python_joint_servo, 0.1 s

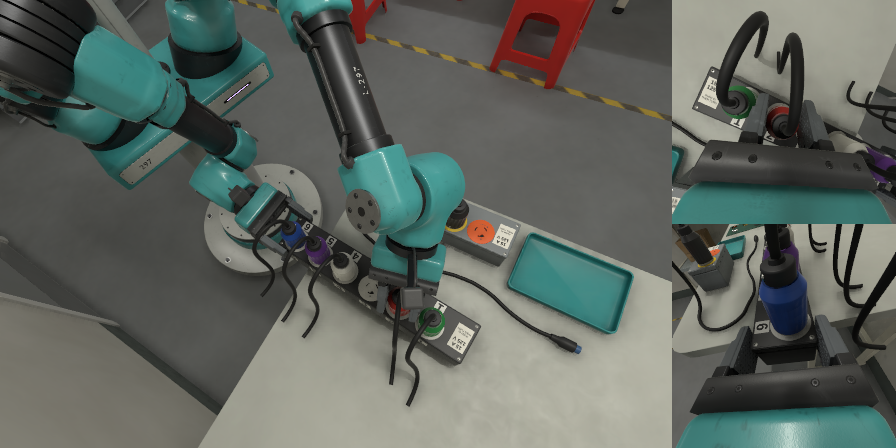R joints -22 61 129 16 -82 162, 583 -36 46, 95 19 -25, 20 -98 0, 70. L joints -14 63 62 16 36 119, 822 -6 110, 29 -54 -79, -88 -48 1, 37. Camera 904 -97 671, -40 19 -90, 68 72 -15
right.servo_j([-0.387, 1.058, 2.252, 0.278, -1.433, 2.830])
right.gripper.move(0.070)
left.servo_j([-0.245, 1.091, 1.077, 0.277, 0.635, 2.071])
left.gripper.move(0.037)

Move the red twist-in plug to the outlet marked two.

right.servo_j([-0.387, 1.058, 2.253, 0.278, -1.433, 2.828])
right.gripper.move(0.056)
left.servo_j([-0.241, 1.100, 1.080, 0.283, 0.623, 2.061])
left.gripper.move(0.027)
